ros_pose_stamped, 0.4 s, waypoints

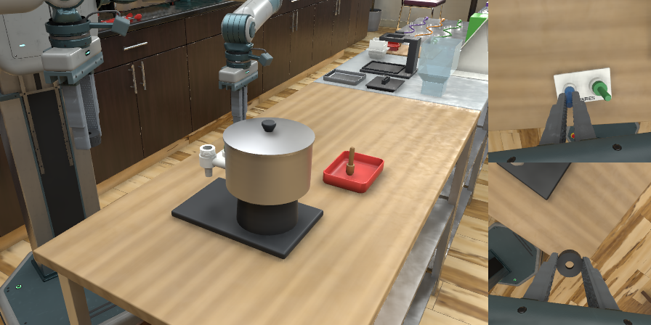R 585 -96 228, 0 0 -100, 72 -70 0, 41. L 433 369 76, 0 0 -100, 39 -92 0, 10. Base. Camera 1357 -352 568, -69 55 -46, 63 78 -1
right_pose: {position: {x: 0.5849, y: -0.0960, z: 0.2277}, orientation: {x: 0.921, y: 0.390, z: 0.000, w: 0.001}}
right_gripper: {position: 0.0408}
left_pose: {position: {x: 0.4330, y: 0.3685, z: 0.0759}, orientation: {x: -0.980, y: -0.198, z: 0.000, w: 0.000}}
left_gripper: {position: 0.0104}
base: {forward: 0.0000, left: 0.0000, turn_left: 0.000}

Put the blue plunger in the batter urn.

right_pose: {position: {x: 0.5847, y: -0.0962, z: 0.2278}, orientation: {x: 0.921, y: 0.390, z: 0.000, w: 0.000}}
right_gripper: {position: 0.0309}
left_pose: {position: {x: 0.4675, y: 0.3421, z: 0.1460}, orientation: {x: -0.980, y: -0.198, z: 0.000, w: 0.001}}
left_gripper: {position: 0.0004}
base: {forward: 0.0001, left: 0.0000, turn_left: 0.000}
